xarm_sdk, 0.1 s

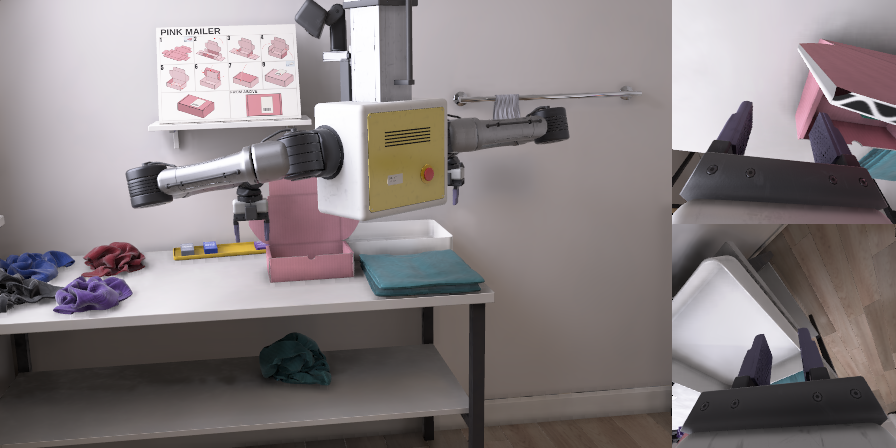R 219 -489 144, 0 0 -100, -86 -51 0, 34. L 356 170 118, -1 0 -100, -54 -84 0, 69. Base. Camera -1405 1328 591, 75 -63 -21, -64 -76 -3
right.set_servo_cartesian([218.6, -489.0, 143.9, 179.9, 0.3, -59.2])
right.set_gripper_position(310)
left.set_servo_cartesian([356.0, 170.1, 117.5, 179.8, 0.2, -32.4])
left.set_gripper_position(627)
base.move(0.0, 0.0, 0.0)

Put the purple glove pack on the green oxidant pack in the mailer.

right.set_servo_cartesian([218.6, -489.3, 144.0, 179.8, 0.3, -59.2])
left.set_servo_cartesian([388.3, 207.6, 119.5, 180.0, 0.2, -32.4])
